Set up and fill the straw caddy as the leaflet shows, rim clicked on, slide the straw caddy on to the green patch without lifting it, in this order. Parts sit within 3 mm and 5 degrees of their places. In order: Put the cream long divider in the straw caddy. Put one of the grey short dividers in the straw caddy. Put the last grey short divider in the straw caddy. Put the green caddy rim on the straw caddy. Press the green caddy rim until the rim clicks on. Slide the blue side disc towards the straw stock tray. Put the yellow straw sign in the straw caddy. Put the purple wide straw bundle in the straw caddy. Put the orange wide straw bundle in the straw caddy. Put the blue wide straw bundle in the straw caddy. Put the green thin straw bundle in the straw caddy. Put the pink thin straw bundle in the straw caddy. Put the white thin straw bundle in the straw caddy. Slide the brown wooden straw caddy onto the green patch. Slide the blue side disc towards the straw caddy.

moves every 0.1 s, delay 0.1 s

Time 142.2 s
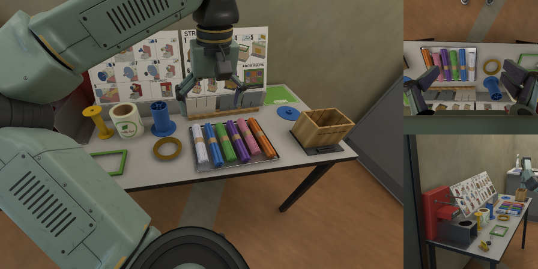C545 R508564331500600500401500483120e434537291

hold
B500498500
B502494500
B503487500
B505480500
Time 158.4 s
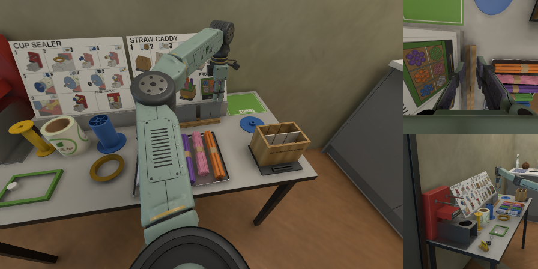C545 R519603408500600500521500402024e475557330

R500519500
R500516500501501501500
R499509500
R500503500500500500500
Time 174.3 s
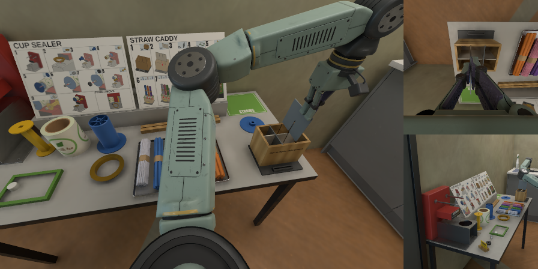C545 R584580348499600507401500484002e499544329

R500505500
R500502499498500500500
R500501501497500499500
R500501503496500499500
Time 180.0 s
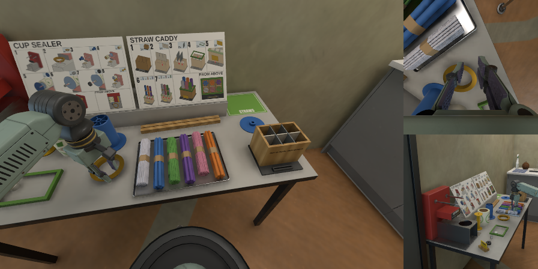C545 R425616318500600500464500407030e411570230

R446505490500490501500
R445506489499490501500
R446506490500490501500
R444506490500489501500
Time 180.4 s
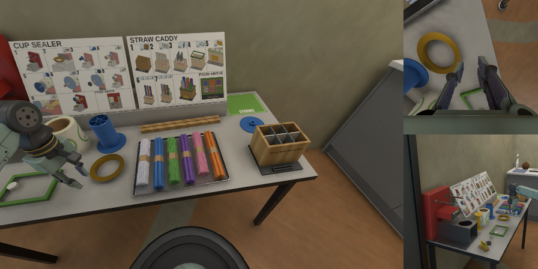C545 R402619314501600500478500402030e412572225

R445506490500489501500
R446505490500490501500
R445506490500490501500
R446507490500490501500
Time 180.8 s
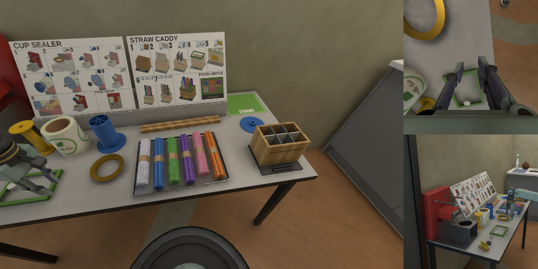C545 R379621309501600500493500400030e411573226

R449508491500489501500
R454509493500490501500
R465511495500491502500
R477512497500492502500
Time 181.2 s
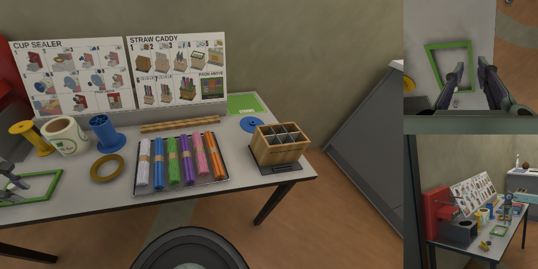C545 R358625305502600500508500400030e410574233

R489508499
R497503501500498501500
hold
hold
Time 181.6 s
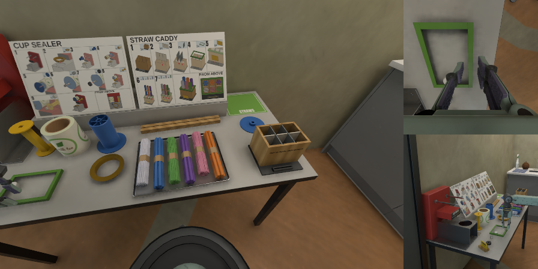C545 R352628304500600500516500401030e410575235

R499508500500500500494
R499515500
R499519500
R500516500501500501500
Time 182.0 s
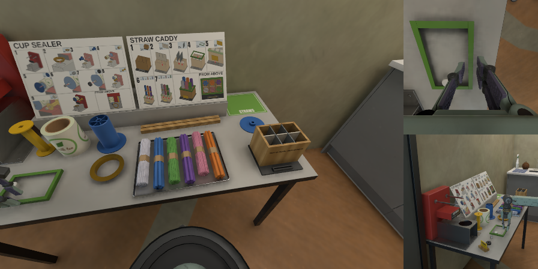C545 R351631304500600500516500401024e409577235

R500510500
hold
hold
R500500500500501500476
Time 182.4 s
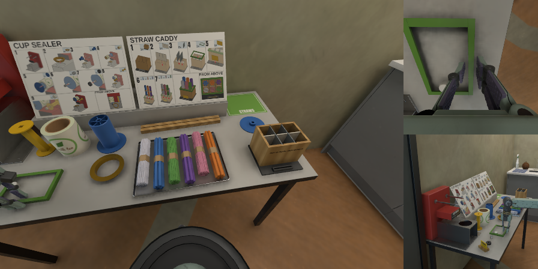C545 R351635304499600500516501401024e409579234

hold
hold
hold
hold
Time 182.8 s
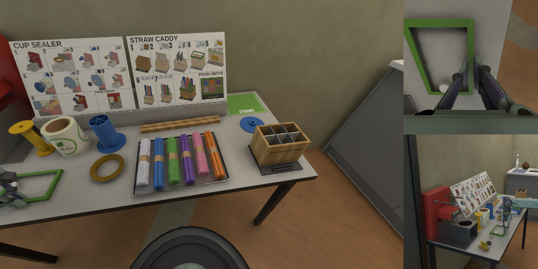C545 R351635304499600500515501401011e409579234

hold
hold
hold
hold
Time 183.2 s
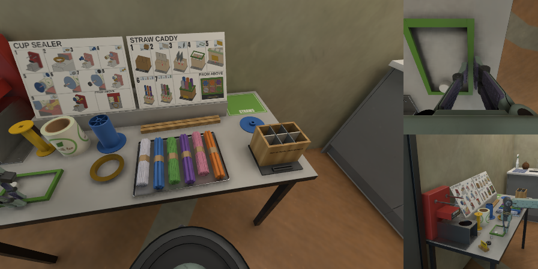C545 R351635304499600500515501401011e409579234

hold
R500487500
R500473500
R500457500
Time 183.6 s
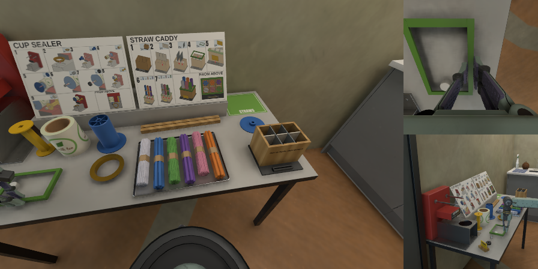C545 R351632304499600500515501401011e410578234

R500448500
R500444500
R502444500
R511452502
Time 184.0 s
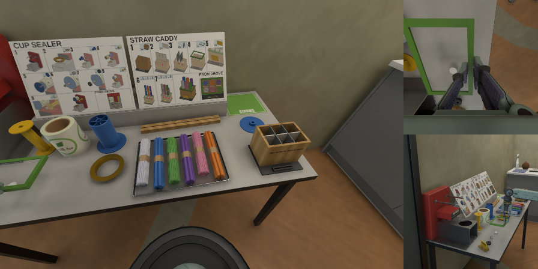C545 R351611304499600501515501401011e410568236

R523459505e505475498
R538476507499500500500e508477486
R549491508
R554500508
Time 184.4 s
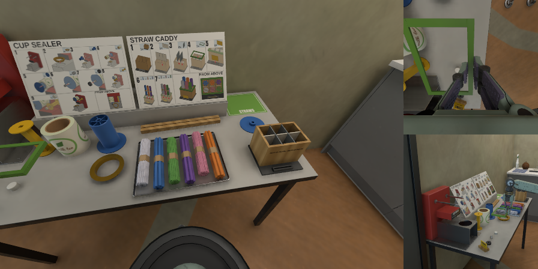C545 R363597306498600500515500401011e413558235

R556500509
R556500510
R556501510499499499500
R557501510
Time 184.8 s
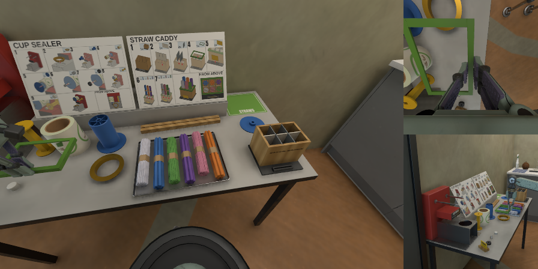C545 R386597310498600500515500401011e415555227

R557501510
R556500510
R557500510
R556500510
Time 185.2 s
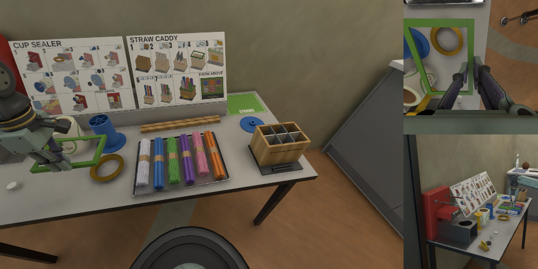C545 R409597314498600499516499401011e416552226

R555501509e498498512
R557500510499500499500
R556500510
R557500510
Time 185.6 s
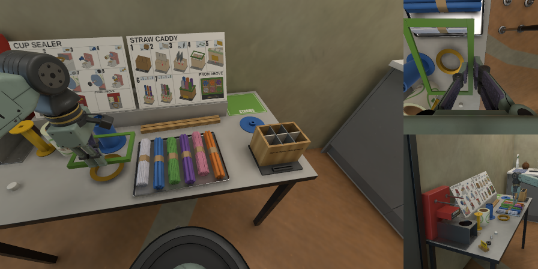C545 R432597317498600498516498401011e416550230

R556501510
R557500510e500492530
R556500510e500495535
R556500510e498504543
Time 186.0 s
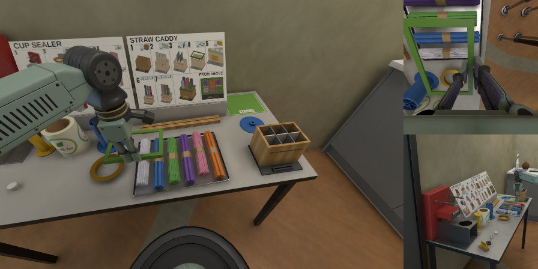C545 R455597321498600498516498401011e417546240

R555500510499500499500e502500545
R555500510e505501550
R556500510e508501552
R555500510e511506556
